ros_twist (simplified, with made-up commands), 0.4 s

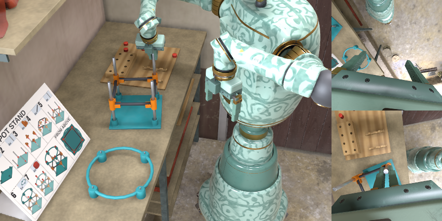R 341 -290 237, -18 -28 -94, -85 53 0, 11. L 313 253 379, 0 0 -100, -23 97 0, 110. Base. Camera 807 1109 1228, -26 -71 -66, -93 37 -4

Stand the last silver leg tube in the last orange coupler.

right_twist: {linear: {x: -0.001, y: 0.000, z: -0.036}, angular: {x: 0.00, y: 0.00, z: 0.00}}
right_gripper: {position: 0.000}
left_twist: {linear: {x: 0.000, y: 0.000, z: 0.000}, angular: {x: 0.00, y: 0.00, z: 0.00}}
left_gripper: {position: 0.110}
cmd_vel: {linear: {x: 0.000, y: 0.000}, angular: {z: 0.000}}
